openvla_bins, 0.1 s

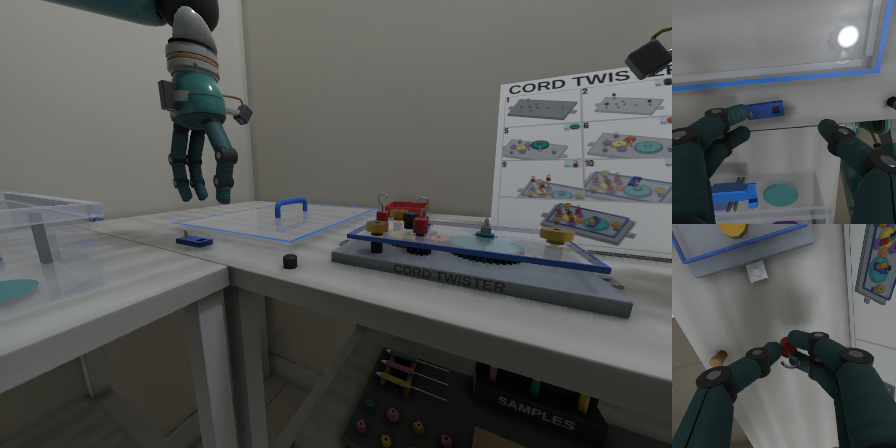R 335 -25 195, 0 98 21, 64 -16 75, 5, tips 0 -10 145, 12 12 146, -12 12 146. L -185 -47 345, 0 98 20, 81 11 -58, 65, tips 0 41 146, 12 -40 147, -12 -40 147. Base. Head 28 12. Camera 105, 0 -98 -21

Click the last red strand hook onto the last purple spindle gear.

110 126 138 128 121 126 0 128 128 128 128 128 128 128 128 128 122 135 130 128 118 125 131 128 128 128 128 128 128 128 128 128 128 128 128 128 128
